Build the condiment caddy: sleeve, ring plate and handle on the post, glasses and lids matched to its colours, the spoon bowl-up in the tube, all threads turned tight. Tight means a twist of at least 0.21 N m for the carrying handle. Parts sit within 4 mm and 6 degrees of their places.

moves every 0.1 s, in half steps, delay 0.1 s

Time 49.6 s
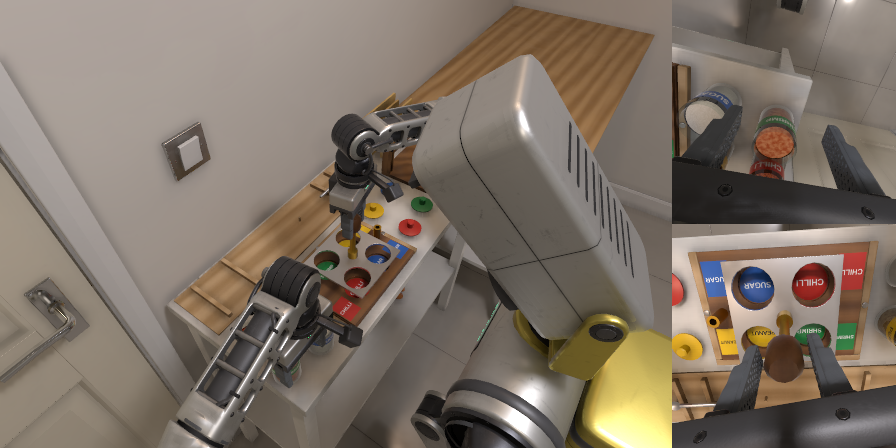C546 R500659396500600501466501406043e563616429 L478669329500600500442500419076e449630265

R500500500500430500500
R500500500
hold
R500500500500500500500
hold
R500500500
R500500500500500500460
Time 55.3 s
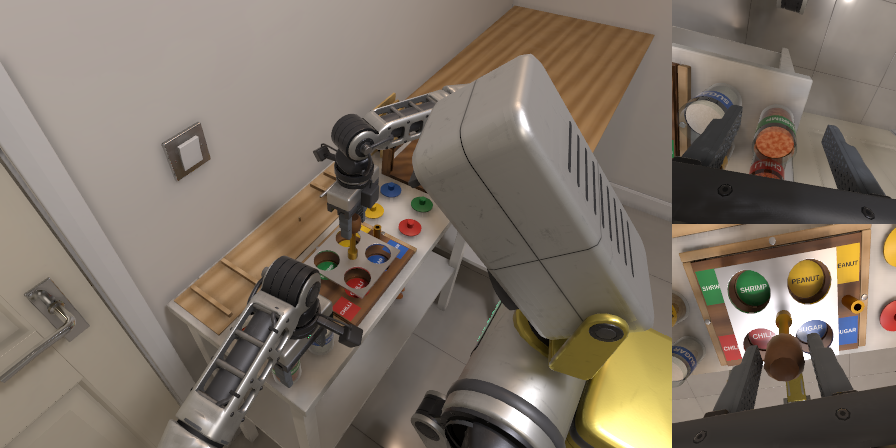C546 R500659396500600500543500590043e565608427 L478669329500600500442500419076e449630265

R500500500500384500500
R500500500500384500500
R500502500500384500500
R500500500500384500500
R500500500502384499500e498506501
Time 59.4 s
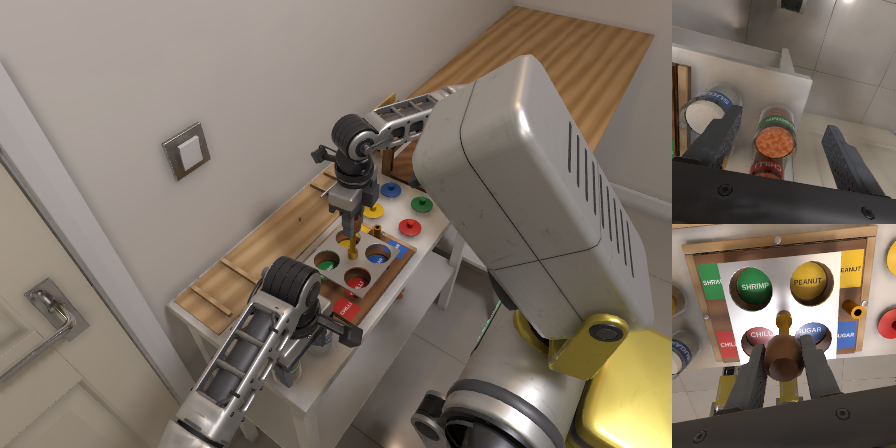C546 R500659396500600500556500583031e565607427 L478669329500600500442500419076e449630265

R500500500500618500500e502484496
R500500500500616500500
R500500500500616500500
R500500500500616500500
R500500500501616502500e502480493
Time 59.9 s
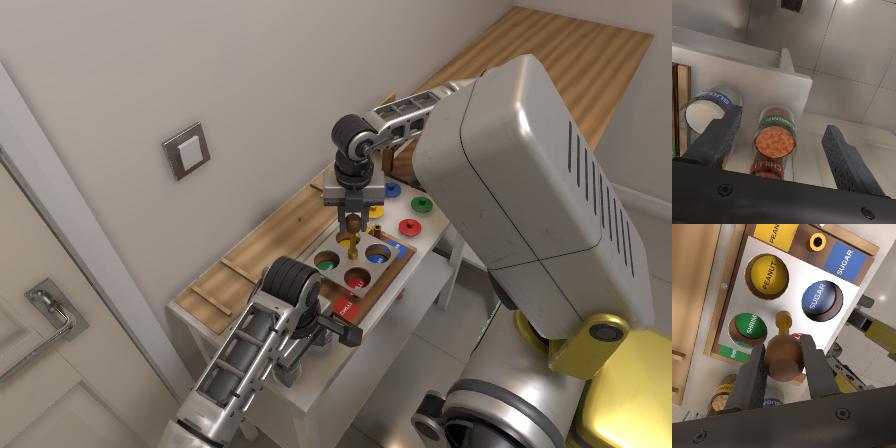C546 R500659396500600500598500478031e565603426 L478669329500600500442500419076e449630265

R500500500501610502500
R500500500501570502500
hold
hold
hold
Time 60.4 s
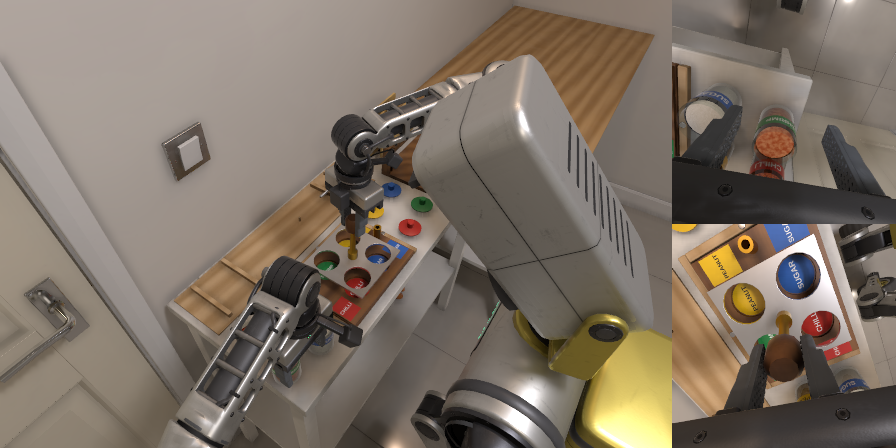C546 R500659396500600500566500425031e566601425 L478669329500600500442500419076e449630265

R500500500500500500512
hold
hold
hold
R500500500501474502500
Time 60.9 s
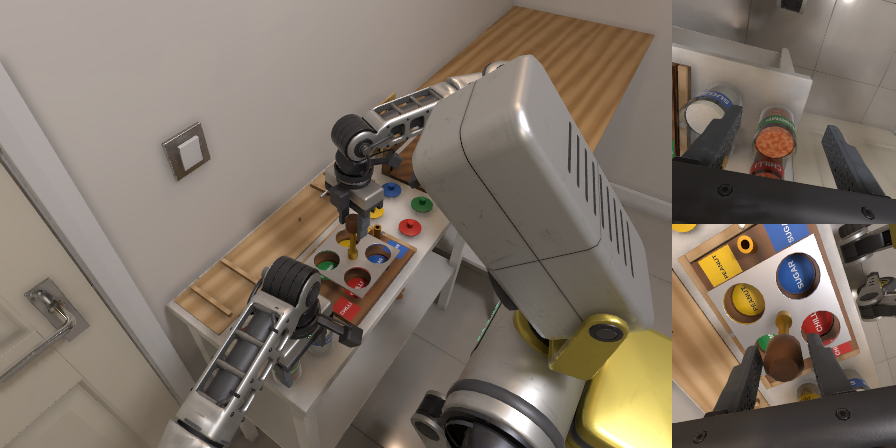C546 R500659396500600500566500425043e566601425 L478669329500600500442500419076e449630265

R500500500500428500500
R501502502502396499500
R498500501500386500500
R500500500499382498500e498512504
R500500500500382500500
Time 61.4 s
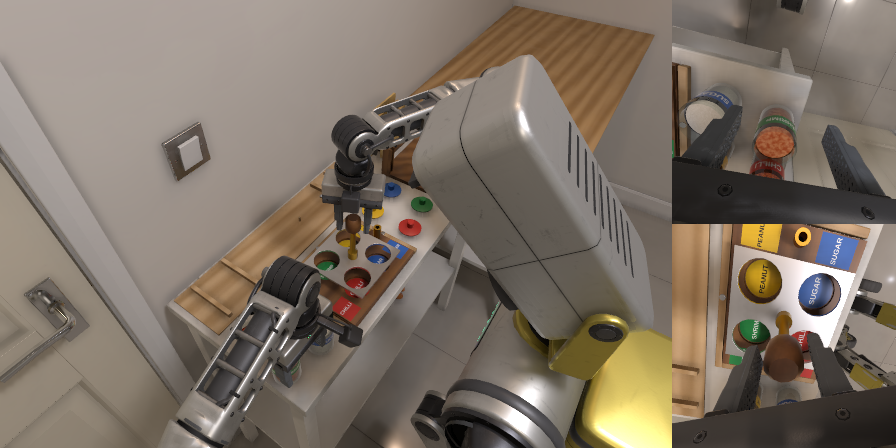C546 R500659396500600500600500493043e565604426 L478669329500600500442500419076e449630265

R500500500500384500500
R500500500500384500500
R500500500500384500500
R500500500500384500500e498508501
R500500500502384499500
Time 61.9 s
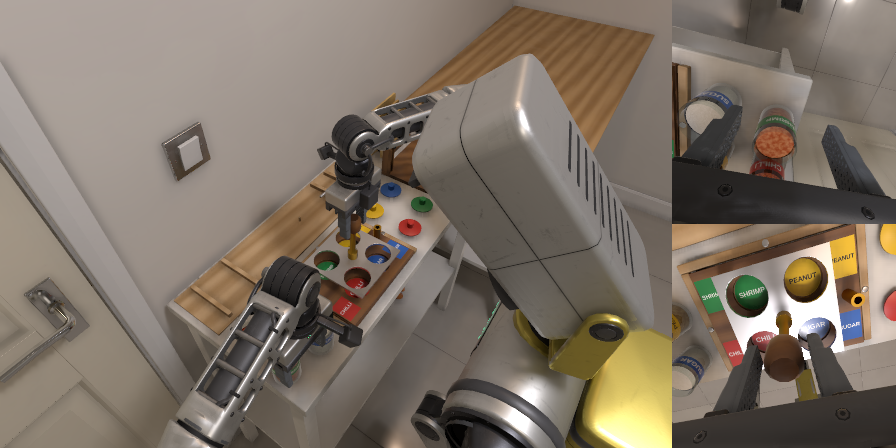C546 R500659396500600501553500585043e565608428 L478669329500600500442500419076e449630265

R500500500500384500500
R500500500499384498500
R501500502500384497500
R500500500500382500500e498506501
R500500500500382500500
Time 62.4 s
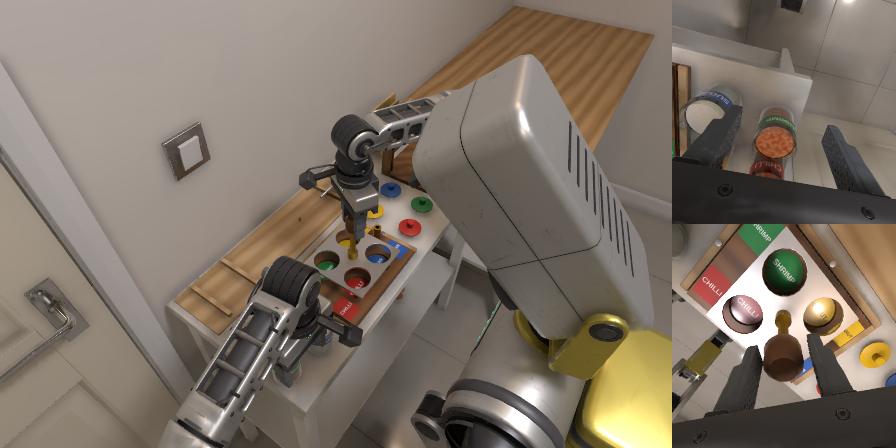C546 R500659396500600501449499586043e564611428 L478669329500600500442500419076e449630265

R500500500500384500500
R500500500499384498500
R500500500499384498500
R500500500500384500500
R499500498500384500500e497506500
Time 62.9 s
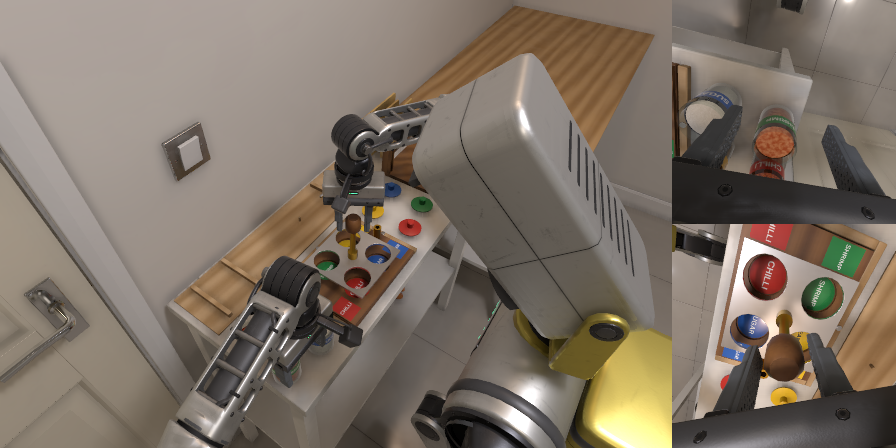C546 R500659396500600500400500495043e564614429 L478669329500600500442500419076e449630265

R500502500502384499500
R500500500500382500500
R500500500499382498500
R500500500500410500500e500500500
R500500500500456500500
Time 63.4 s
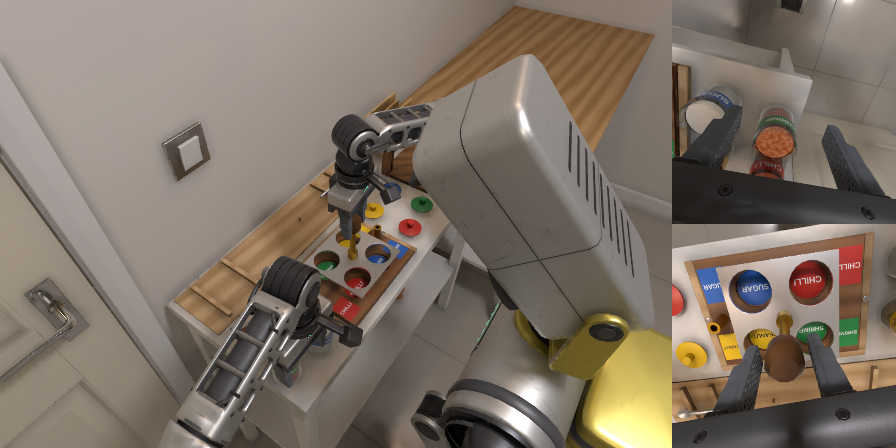C546 R500659396500600500456500410043e563617429 L478669329500600500442500419076e449630265

hold
hold
hold
R500500500500500500460
R500500500500500500460
R500500500500500500461
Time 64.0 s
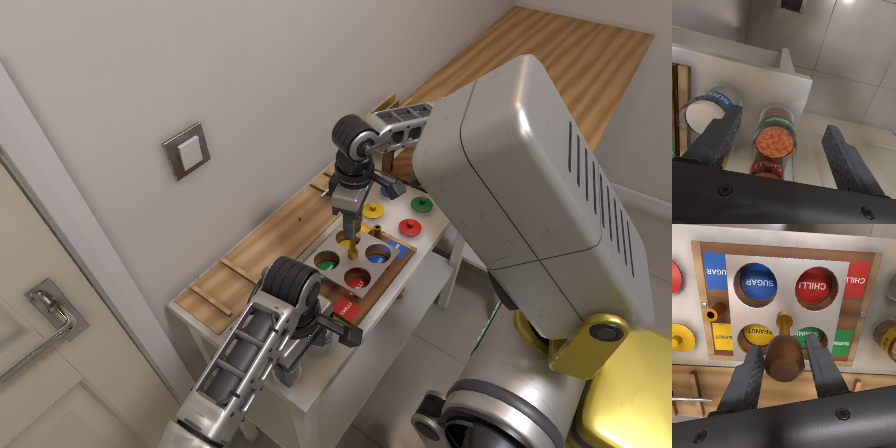C546 R500659396500600500467500406031e563616429 L478669329500600500442500419076e449630265

hold
R500500500500526500500
R500500500500572500500
R500500500500606500500
R500500500500616500500
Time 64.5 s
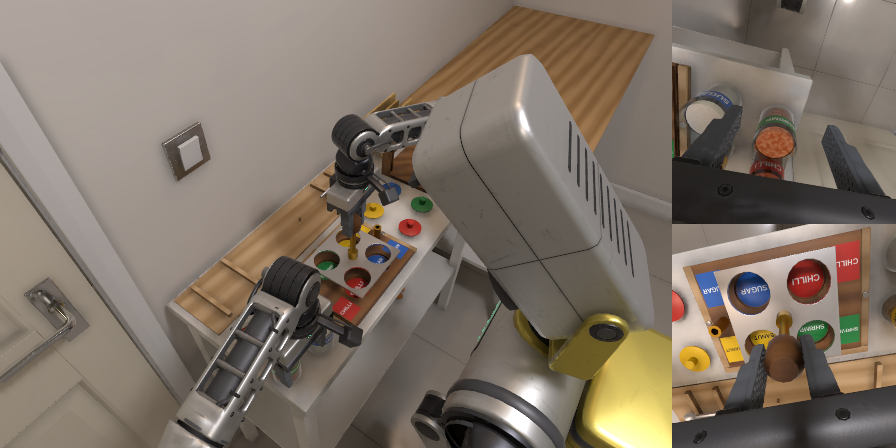C546 R500659396500600500436500423031e563616429 L478669329500600500442500419076e449630265

R500500500500616500500
R500500500501616502500e500486497
R500500500501616502500
R500500500500616500500
R500500500500618500500
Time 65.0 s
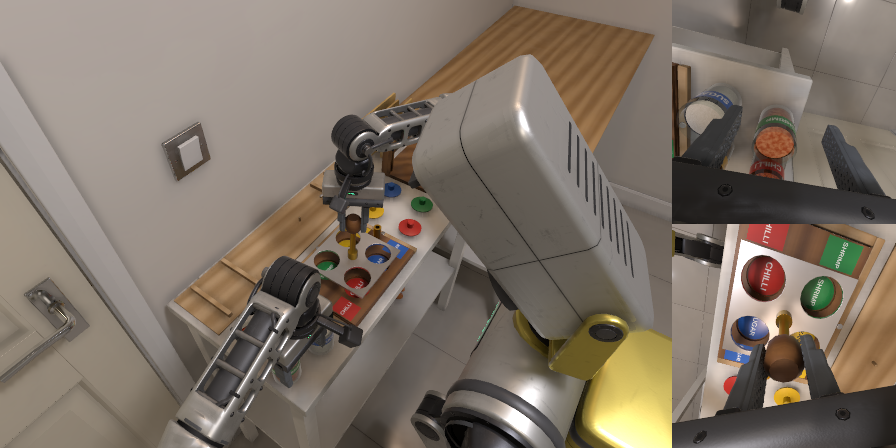C546 R500659396500600501402500520031e564613428 L478669329500600500442500419076e449630265

R500500500501618502500
R500500500501616502500e503484497
R500500500501616502500
R500502500501616502500
R500502500501616502500
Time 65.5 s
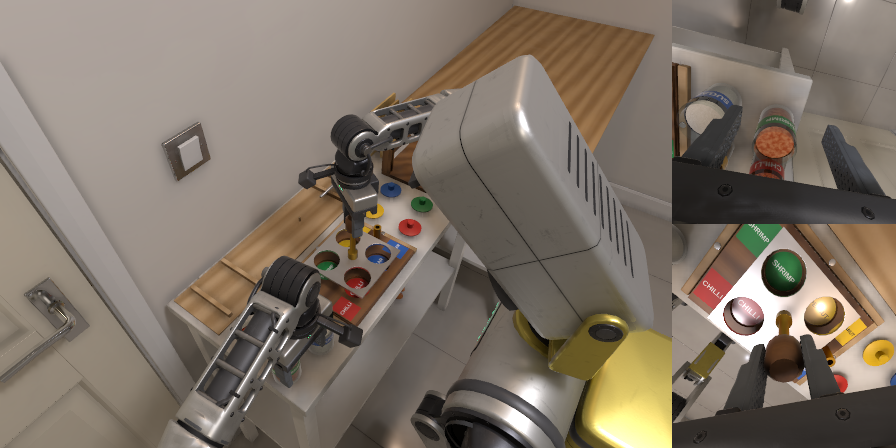C546 R500659396500600500473500596031e564611428 L478669329500600500442500419076e449630265

R500502500501618502500
R500502500501618502500e502482496
R500502500503616500500
R500502500503616500500
R500502500503616500500
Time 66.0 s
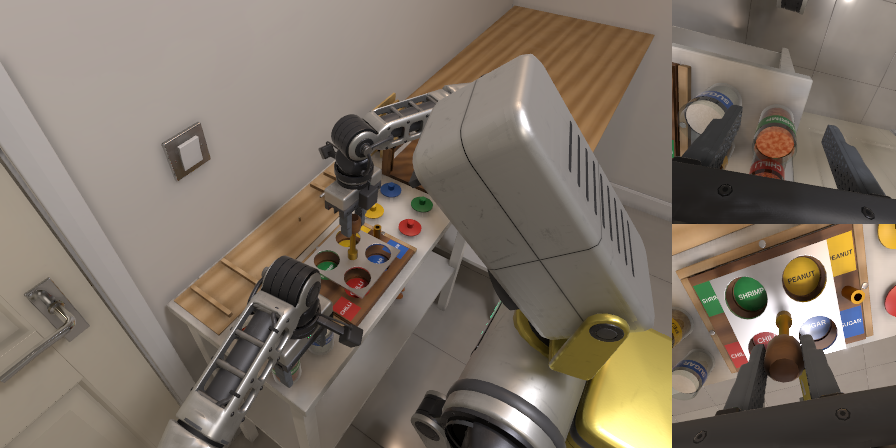C546 R500659396500600500573500569031e565607427 L478669329500600500442500419076e449630265

R500502500500616500500
R500502500500616500500e501482494
R500502500500618500500
R500502500500618500500
R500502500501616502500
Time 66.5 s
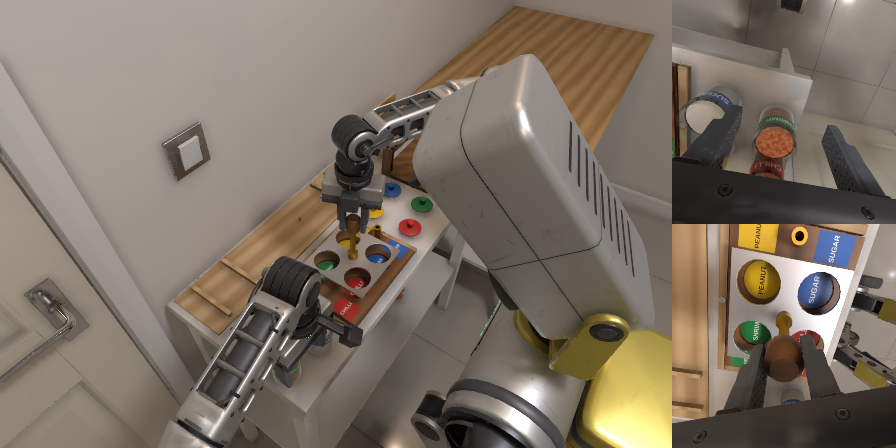C546 R500659396500600500595500467031e565603426 L478669329500600500442500419076e449630265

R500502500501590502500
R500502500500544500500
R500500500500512500500
hold
hold
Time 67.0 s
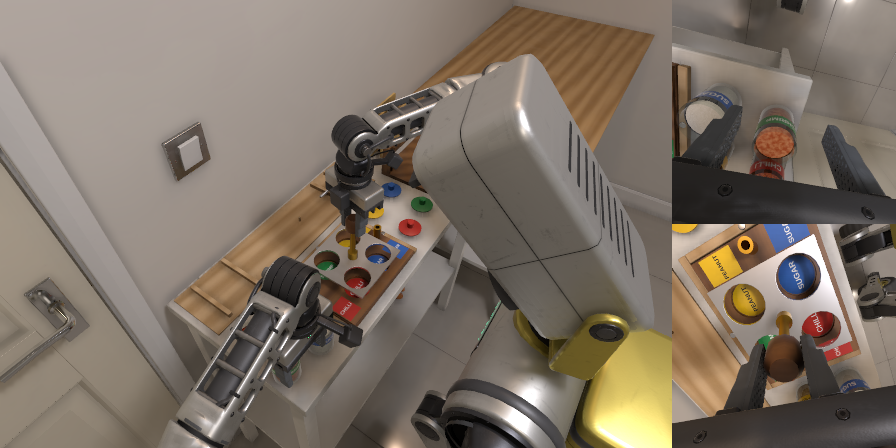C546 R500660396500600500566500424031e566601426 L478669329500600500442500419076e449630265

R500500500500500500512
hold
hold
hold
R500500500500472500500
R500500500500426500500
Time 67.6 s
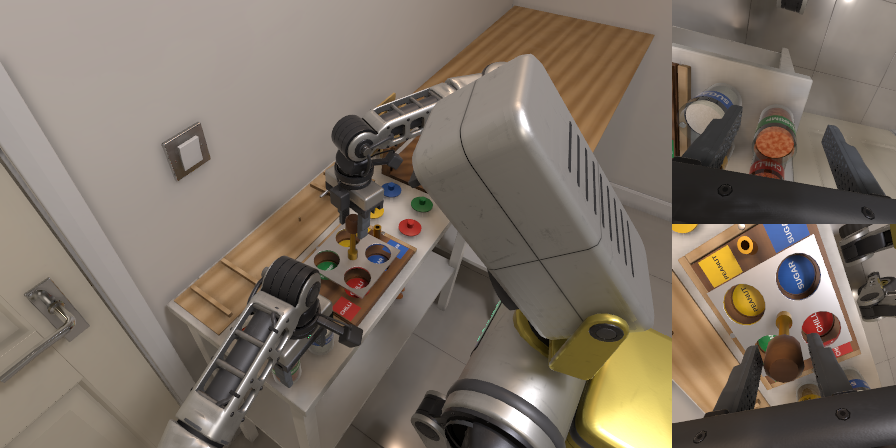C546 R500660396500600500565500424043e566601426 L478669329500600500442500419076e449630265

R500500500500396500500
R500502500500386500500e497510503
R500500500500382500500
R500500500500382500500
R500500500500384500500
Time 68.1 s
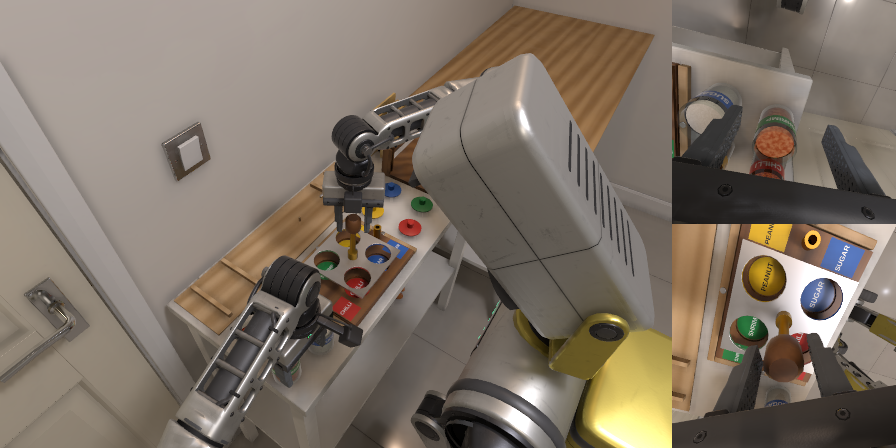C546 R500660396500600501600500504043e565604427 L478669329500600500442500419076e449630265

R500500500502384499500
R500500500502382499500
R500500500499382498500e498508501
R500500500499384498500
R498500501500384500500
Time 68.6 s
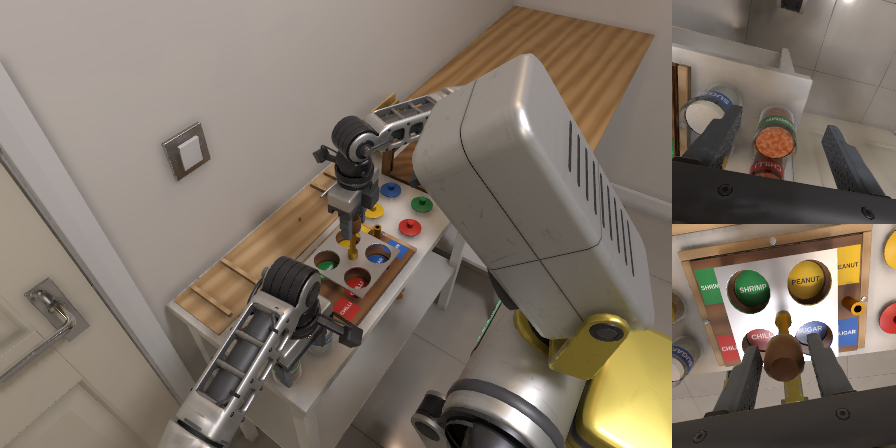C546 R500660396500600501542499591043e565608428 L478669329500600500442500419076e449630265

R500500500500384500500
R500500500499384498500
R500500500499382498500e498508501
R500502500500382500500
R500500500500382500500
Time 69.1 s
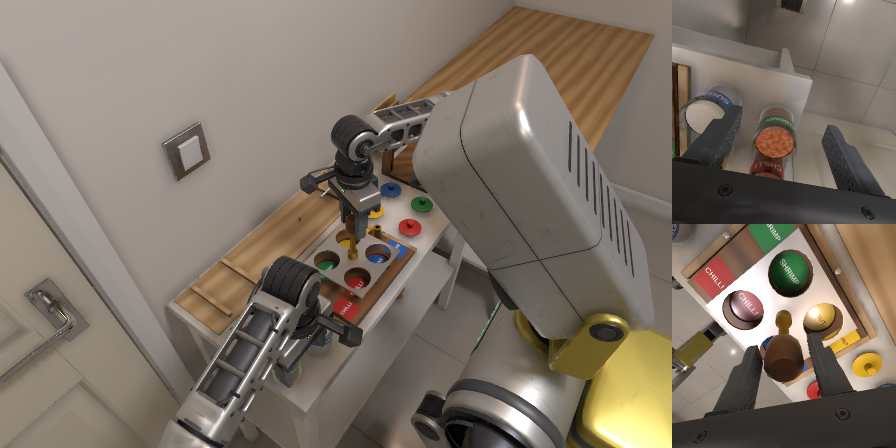C546 R500660396500600500439500579043e564612428 L478669329500600500442500419076e449630265

R500500500500384500500
R499500498500384500500
R500500500502382499500e497504500
R500500500500382497500
R500500500499384498500
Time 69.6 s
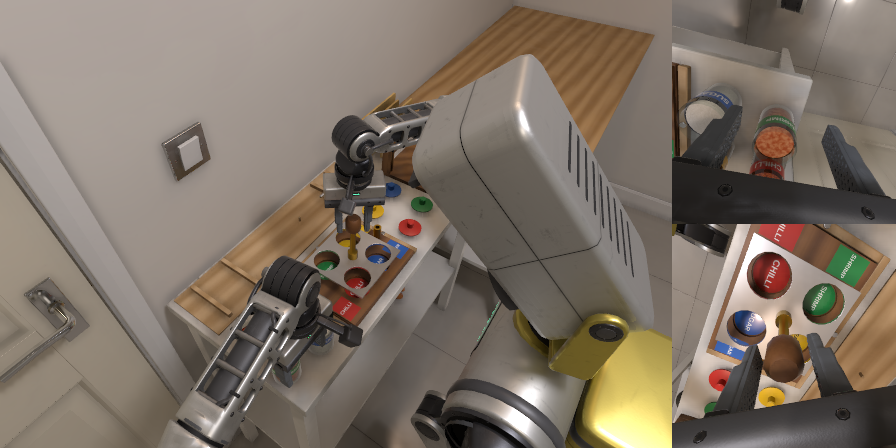C546 R500660396500600501402500482043e564614429 L478669329500600500442500419076e449630265

R500500500499384498500
R500500500500384500500e501506502
R500500500500408500500
R500500500500454500500
hold
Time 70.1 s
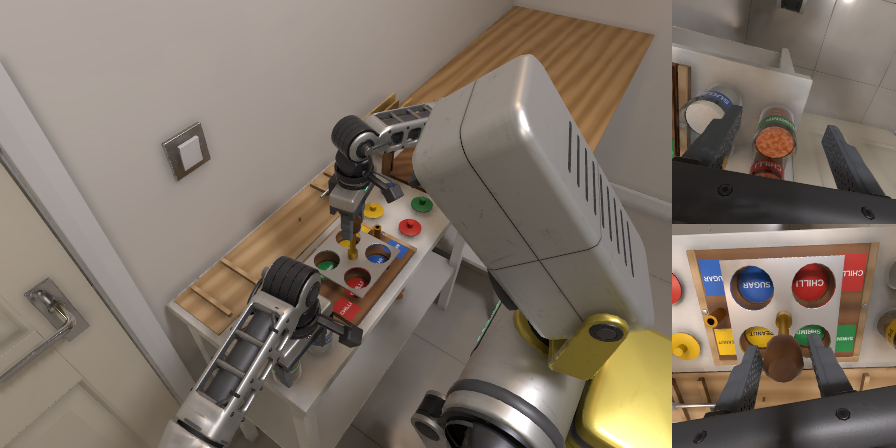C546 R500660396500600501464501407043e563616429 L478669329500600500442500419076e449630265

hold
R500500500500502500460
R500500500500502500460
R500500500500500500460
R500500500500500500490
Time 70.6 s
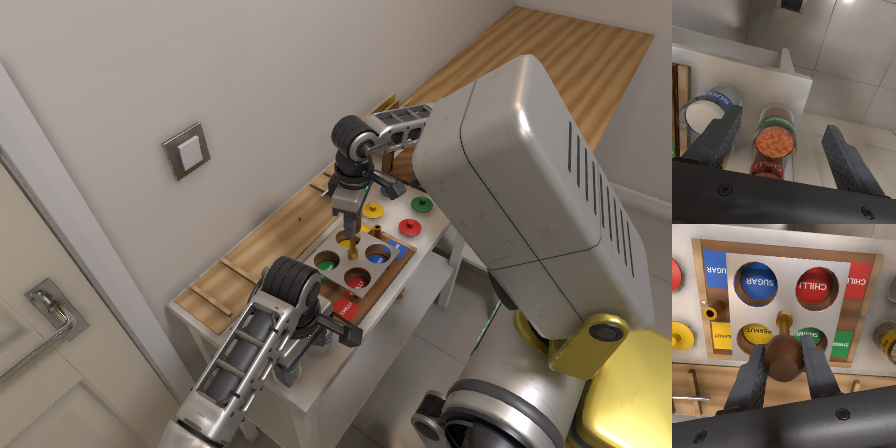C546 R500660396500600501468501405031e563617429 L478669329500600500442500419076e449630265

R500500500500508500490
R500500500500548500490
R500500500500590500500
R500500500500612500500
R500500500500616500500e504484499
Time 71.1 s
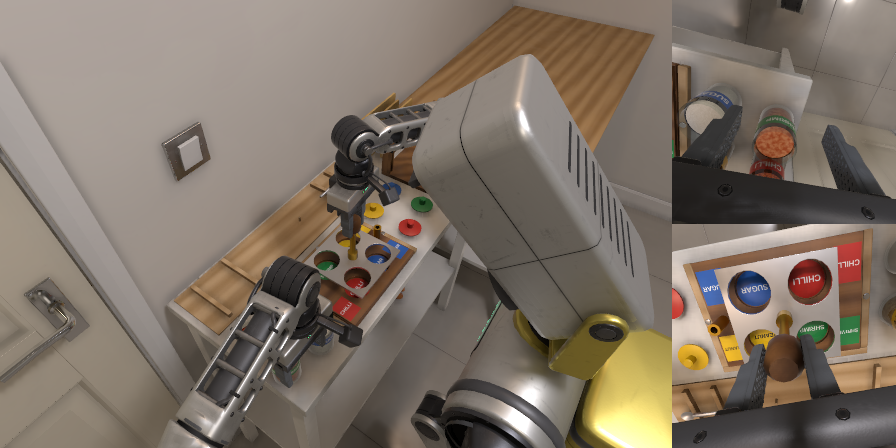C546 R500660396500600501438501422031e563616429 L478669329500600500442500419076e449630265

R500500500501616502500
R500500500501616502500
R500500500501616502500
R500500500501614502500
R500500500501614502500
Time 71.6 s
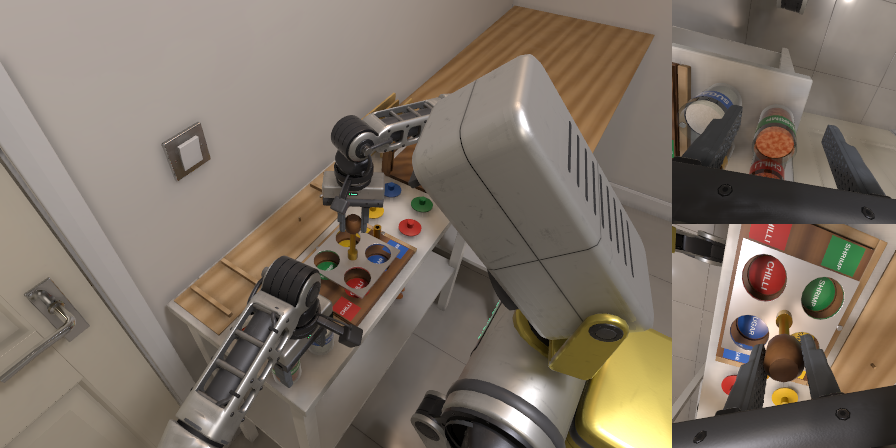C546 R500660396500600500402500518031e564613428 L478669329500600500442500419076e449630265

R500500500501616502500e503484497
R500500500501616502500
R500500500501616502500
R500500500501616502500
R500500500501616502500
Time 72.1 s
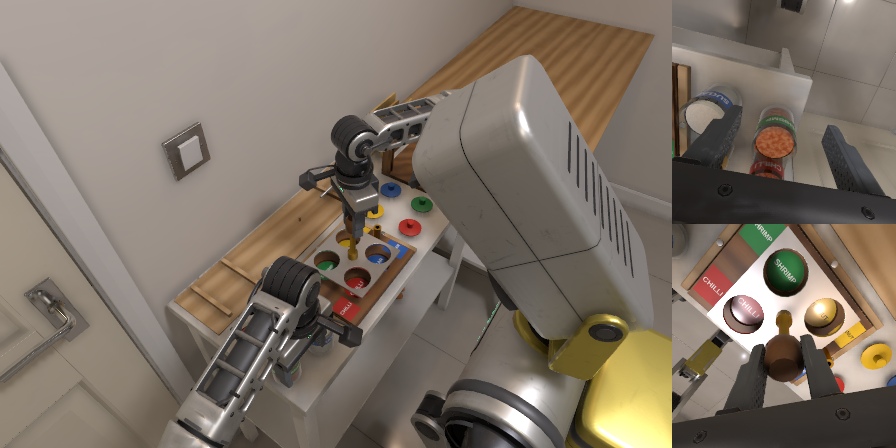C546 R500660396500600500479500598031e564610428 L478669329500600500442500419076e449630265

R500500500503616500500
R500500500503616500500e502482496
R500500500503616500500
R500500500503616500500
R500500500503616500500
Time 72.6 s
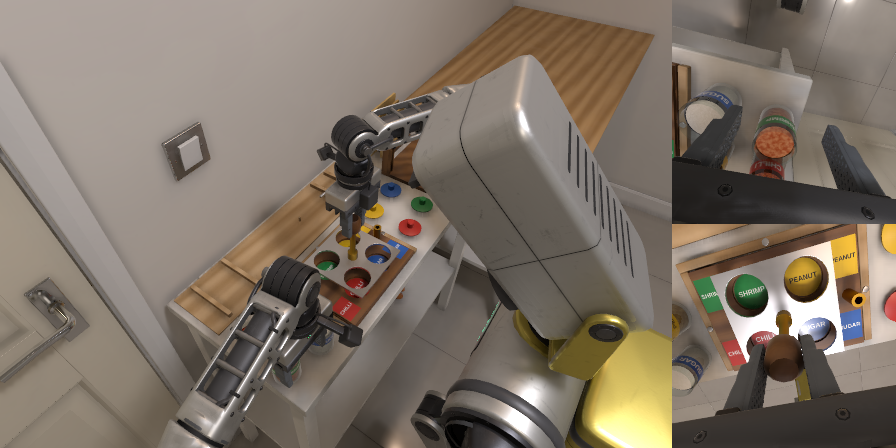C546 R500660396500600500569500572031e565607427 L478669329500600500442500419076e449630265

R500500500503612500500
R500500500500596500500
R500500500500580500500e502484496
R500500500500574500500
R501500502500568500500
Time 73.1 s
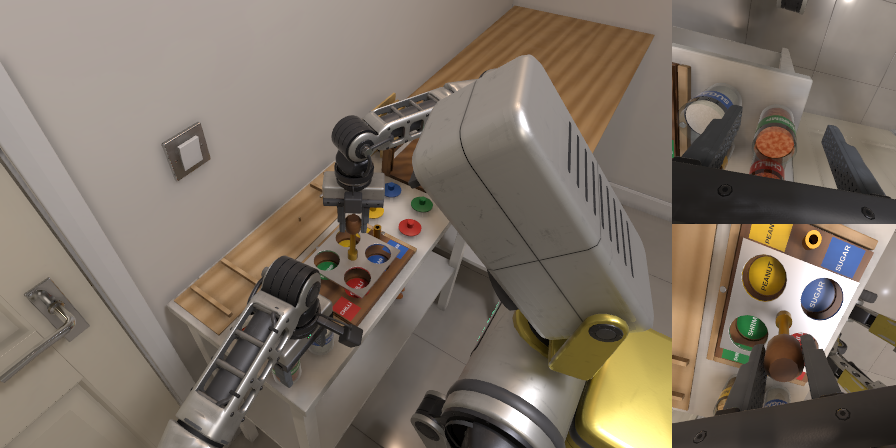C546 R500660396500600500599500487032e565604427 L478669329500600500442500419076e449630265

R501500502500542500500
hold
R500500500
hold
R500500500500504500515
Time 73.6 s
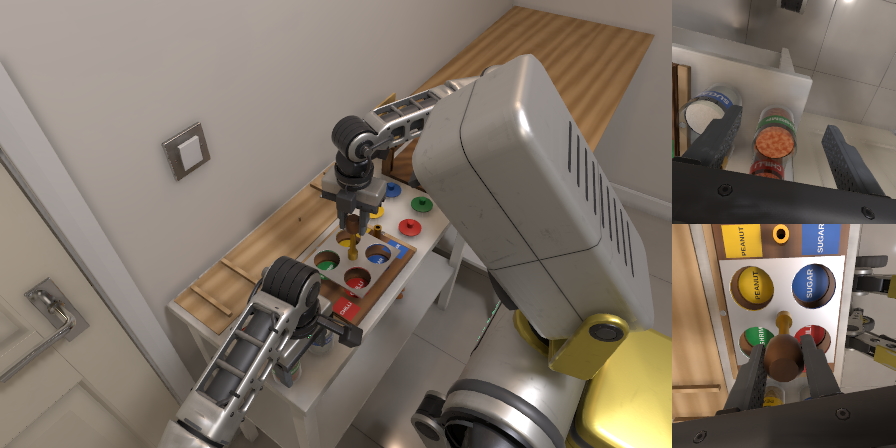C546 R500660396500600500591500458031e565603426 L478669329500600500442500419076e449630265

hold
hold
hold
R500496500
R500480500
R499460498
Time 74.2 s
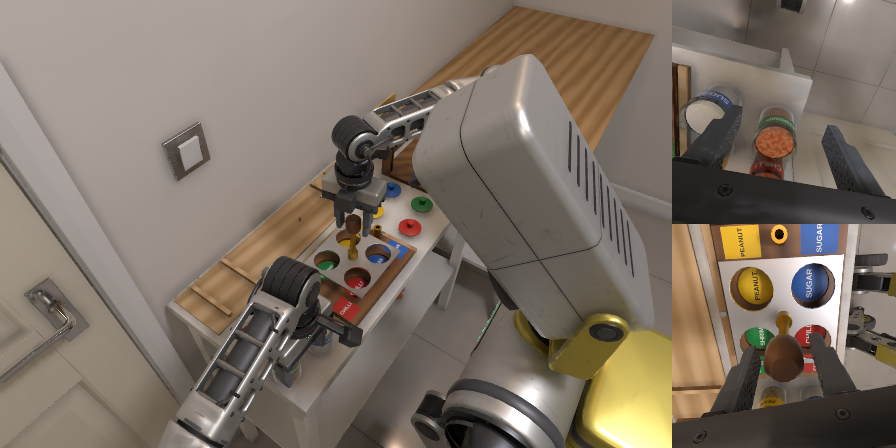C546 R500660396500600500590500456046e566603426 L478669329500600500442500419076e449630265

R497442497500498500500
R492440493500496500500
R478464479496494501500
R464496465491490502500
R448524449490484503500
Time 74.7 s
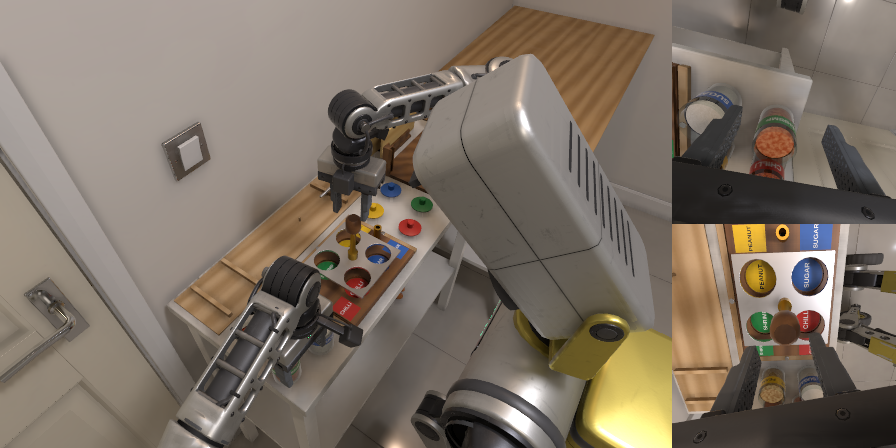C546 R498647394500600499591500458046e564598424 L478669329500600500442500419076e449630265

R437538438488480504530
R430544433485478504500
R430544433485478504500
R432544432485480504500
R433544433485480504500
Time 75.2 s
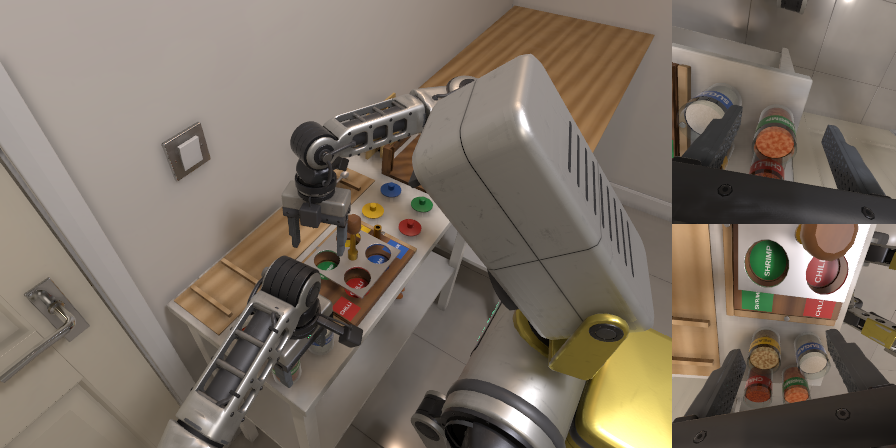C546 R481657378498599487597498476076e547605417 L478669329500600500442500419076e449630265

R439546441487482506500
R452548454488486504500
R472546471493492503500
R488542489498496501500
R496526498
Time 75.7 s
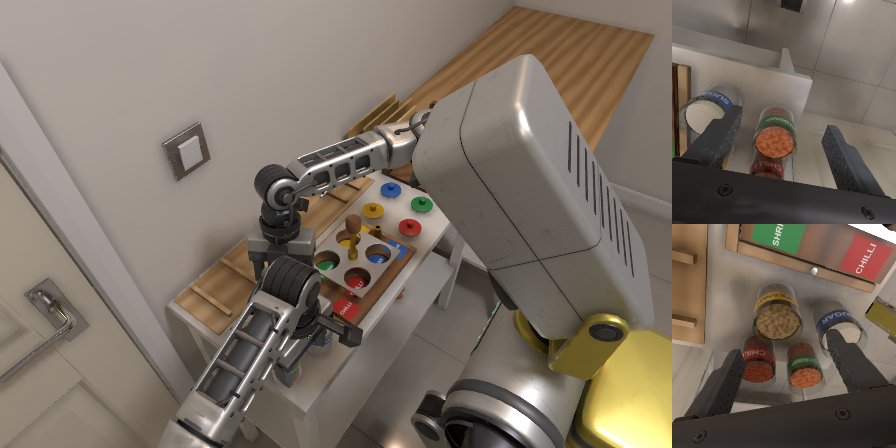C546 R468669364498597476600499490076e534615408 L478669329500600500442500419076e449630265

hold
hold
hold
hold
R500514503498500501500
R499530506
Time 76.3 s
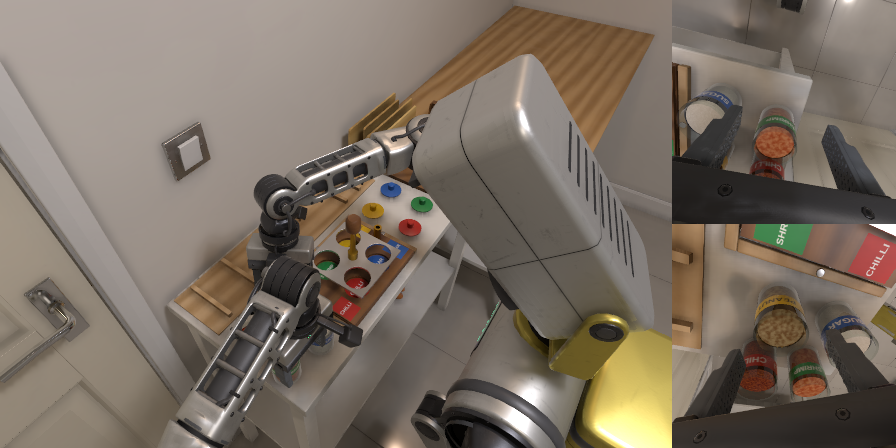C546 R467672363498597476600500491076e533616408 L478669329500600500442500419076e449630265

R499536506
R498532501
R499520498
R502510499
hold
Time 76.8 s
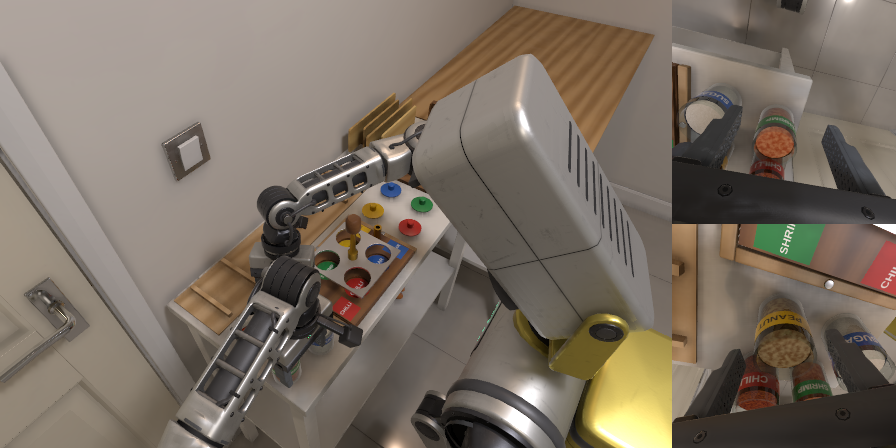C546 R467680364498597476600500491076e533620408 L478669329500600500442500419076e449630265

hold
R500500500501500502460
R500500500501500502460
R500500500500500500460
R500500500500500500490
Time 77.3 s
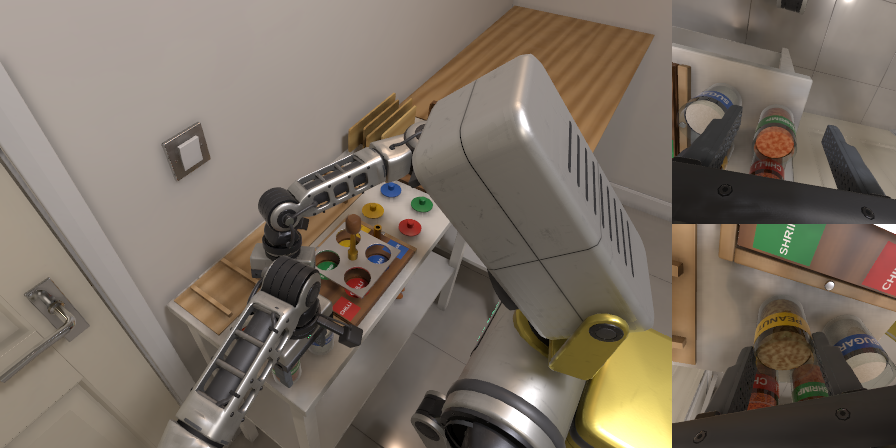C546 R467680364497597476600501491053e533620409 L478669329500600500442500419076e449630265

R500500500500500500490
R500500500500500500490
hold
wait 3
R500476500
R501450504
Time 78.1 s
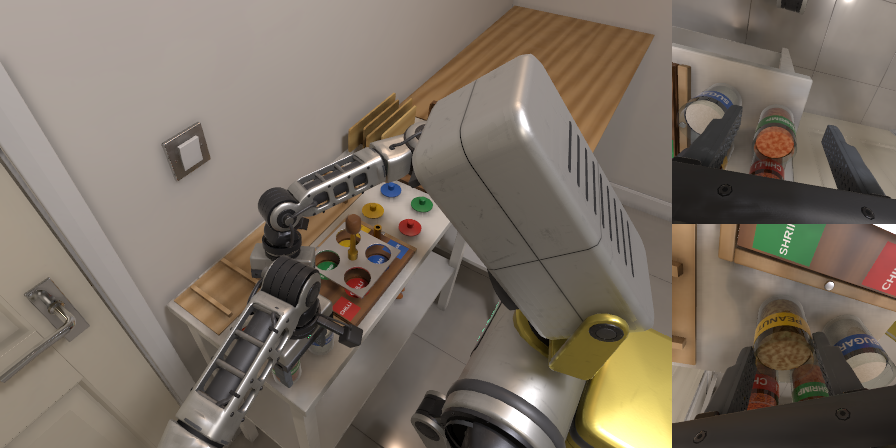C546 R467680364498597476600500491053e533620409 L478669329500600500442500419076e449630265

R504428520
R510422541
R518440570
R525466591
R527486604
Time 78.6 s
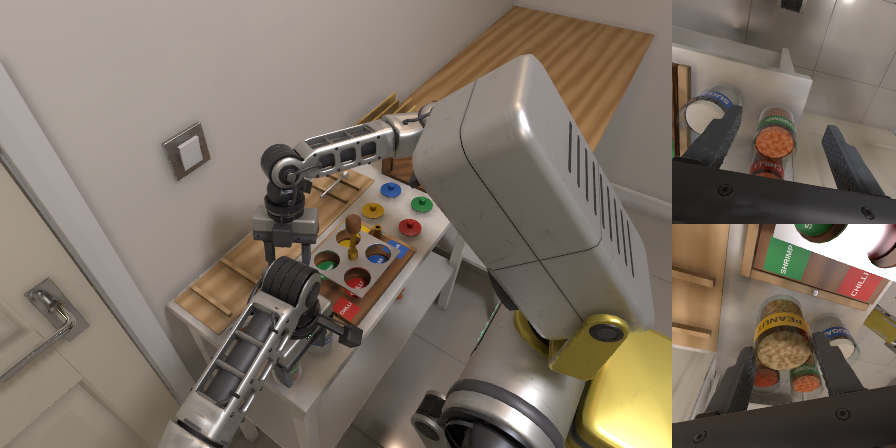C546 R470664376497597476600501491053e538613412 L478669329500600500442500419076e449630265

R530494604
R539498602
R548500597e557498536
R563500581
R575498558
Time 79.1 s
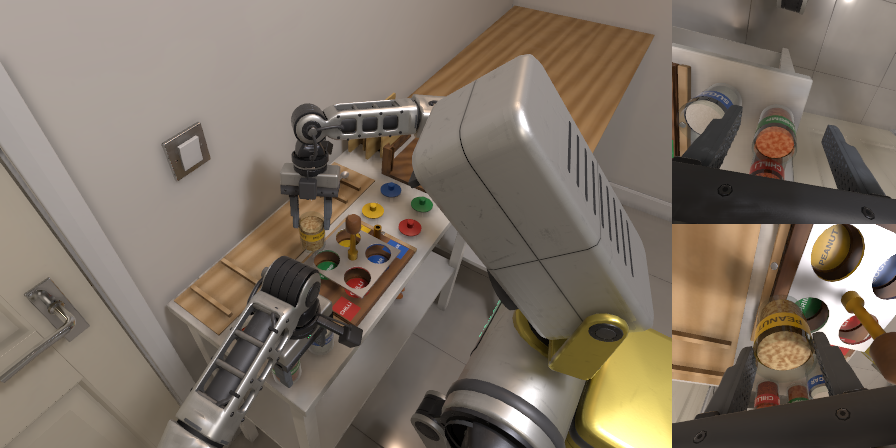C546 R480663403497597476600501491053e552613423 L478669329500600500442500419076e449630265

R580498535500500500500
R576500518
R549510507
R520520502
R504518499
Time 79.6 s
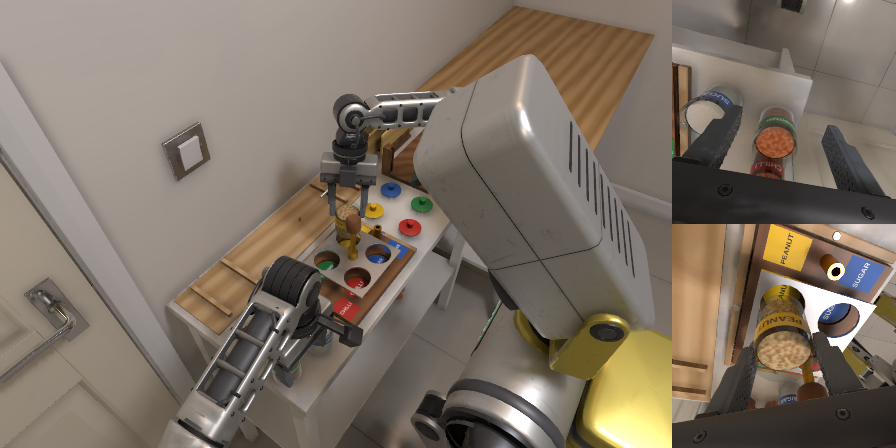C546 R498664410497597476600501491053e571614431 L478669329500600500442500419076e449630265

hold
R500498500
hold
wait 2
R500508500
R498518501499500498500
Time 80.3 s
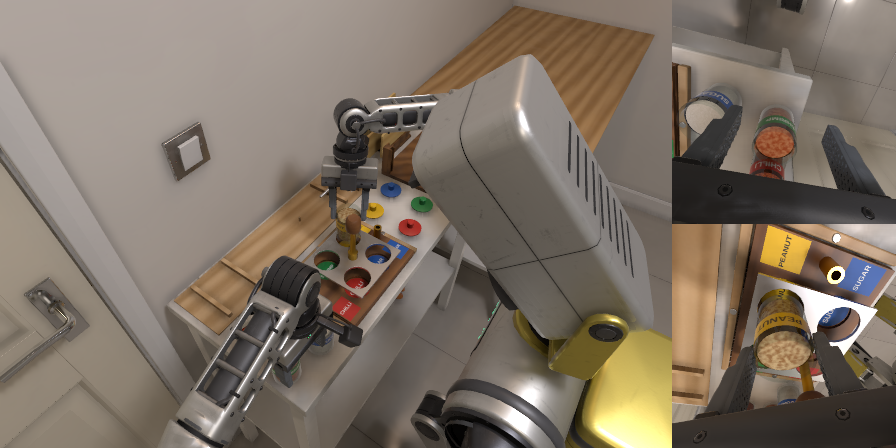C546 R498666410497597476600501491053e571615431 L478669329500600500442500419076e449630265

R498528501
R500532500
R502534499
R500534500
R500528500
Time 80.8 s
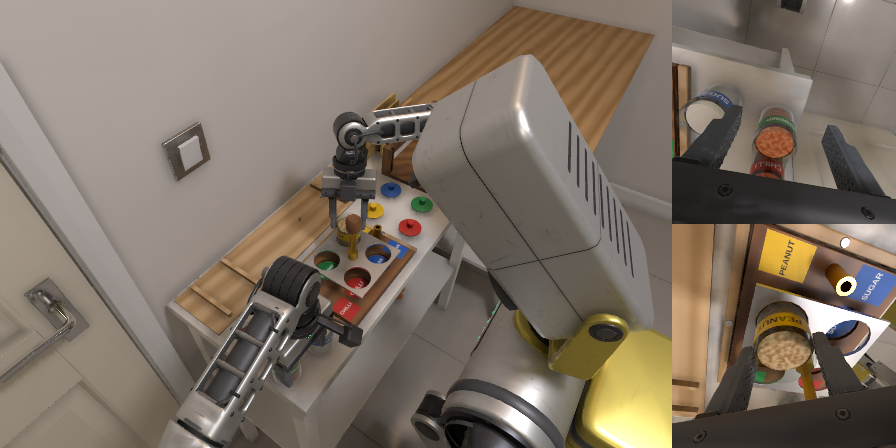C546 R498674410498597475600500491053e571618431 L478669329500600500442500419076e449630265

R500518500
hold
R500502500
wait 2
R500502500500500500513
hold
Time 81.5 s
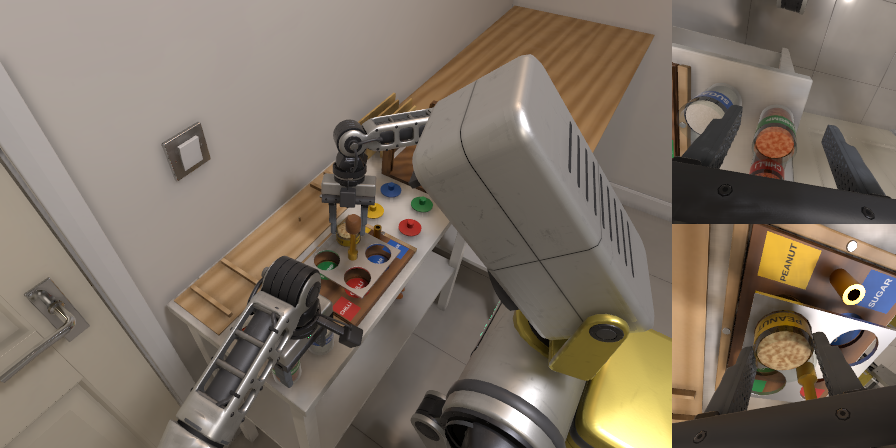C546 R498677410498597475600500491053e570620431 L478669329500600500442500419076e449630265

hold
hold
R500488500 L492500506
R500468500 L477500516
R502454506 L465502526
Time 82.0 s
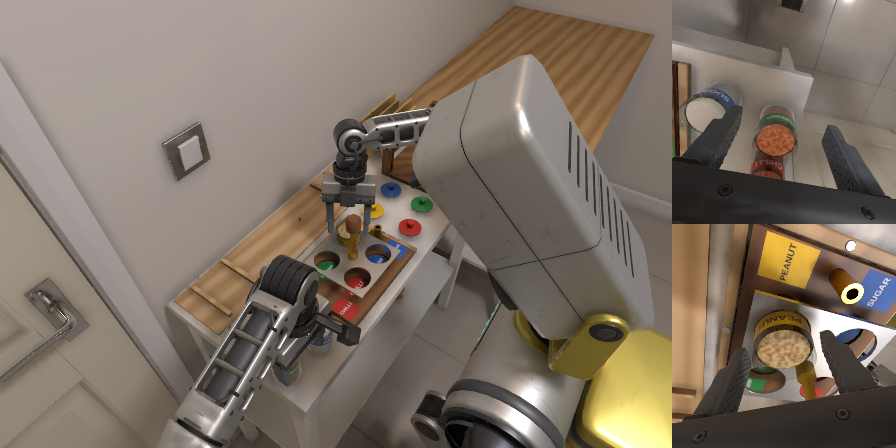C546 R498676410498597475600500491066e570620431 L477669330500600500442500419076e449630266

R508452517503500500500 L455502534
R519470536509500498500 L461508529
R531498560514500499500 L479518515
R539520579517500499478 L494518505
R545528590519500498500e541498506 L498508501
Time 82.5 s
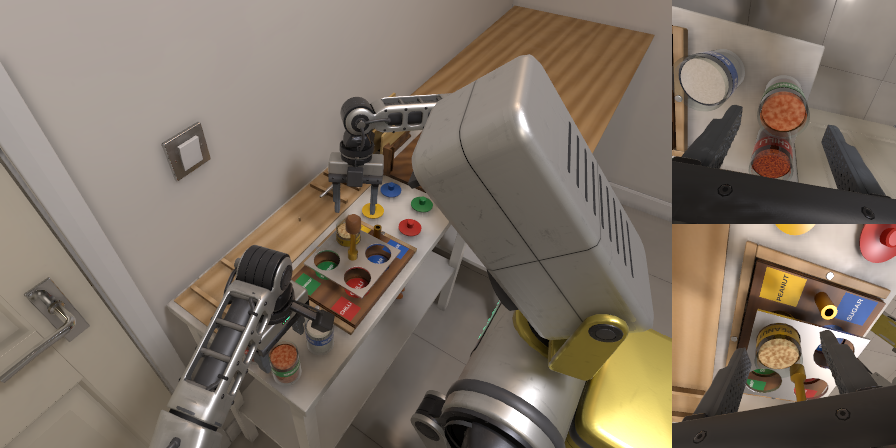C546 R503669420498599483600500491066e574616432 L468672336500600500442500419076e449631269

R546530592520500496500e538502505
R544528586520500499500e535508505
R534532568514500499500
R520534540509500498500
R508528517504500499500
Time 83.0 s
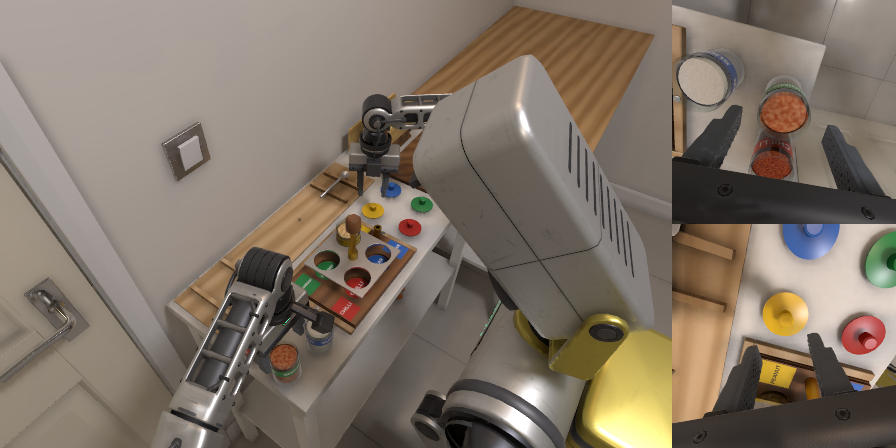C546 R513677441500600498600500491044e584618433 L468672337500600500442500419076e449632269

hold
R500502500 L500500500
hold
hold
L500516500
L498532501
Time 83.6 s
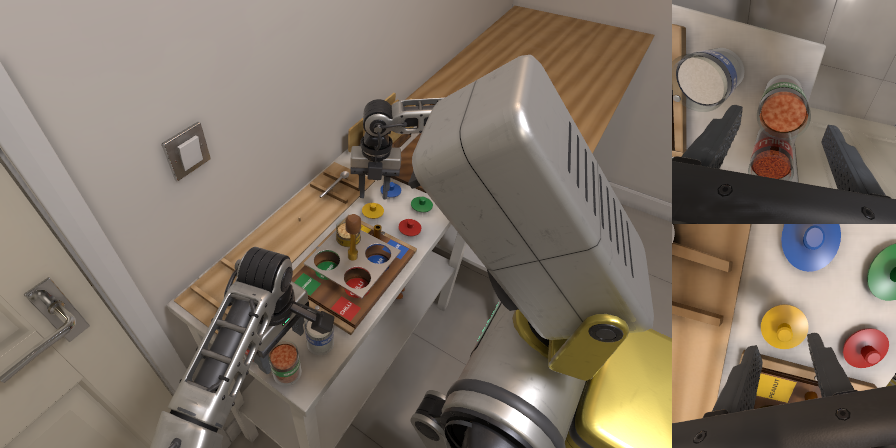C546 R514680443500600499600500491044e585619434 L468672337500600500442500419076e449632269

L498538501
L500534500
L500520500
L500508500
L500502500
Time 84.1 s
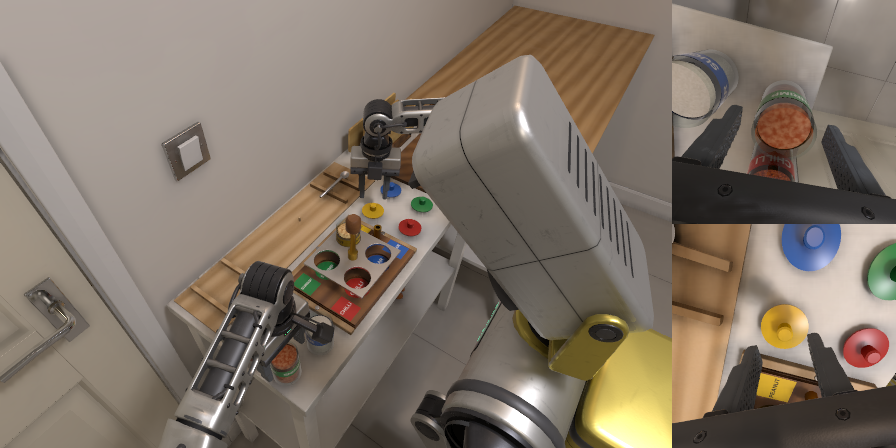C546 R514680443500600499600500491044e585619434 L468680337500600500442500419076e450636268

hold
L500500500500500500460
L500500500499500498460
L500500500499500498460
L500500500500500500490
